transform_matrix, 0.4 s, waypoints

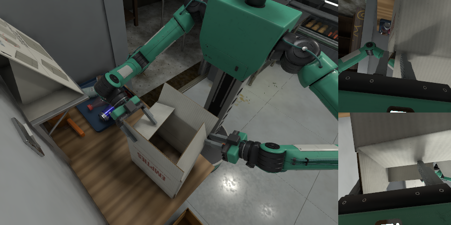R 635 -1 1098, -5 88 -47, -100 -7 -4, 95. L 471 191 1076, 10 -88 -47, 99 11 2, 25. Base. Camera 855 268 1667, -48 -37 -79, -69 72 9
right matrix: 0.065 -0.997 -0.046 0.635 -0.462 -0.071 0.884 -0.001 -0.885 -0.036 -0.465 1.098; gripper: 0.095
left matrix: -0.033 0.994 0.104 0.471 0.466 0.107 -0.878 0.191 -0.884 0.020 -0.466 1.076; gripper: 0.025
base: 0.000 0.000 0.000

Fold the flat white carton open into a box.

right matrix: 0.049 -0.995 -0.089 0.635 -0.478 -0.102 0.872 0.008 -0.877 0.000 -0.481 1.060
left matrix: -0.035 0.995 0.091 0.466 0.468 0.096 -0.878 0.189 -0.883 0.012 -0.469 1.062; gripper: 0.000
base: 0.000 0.000 0.001
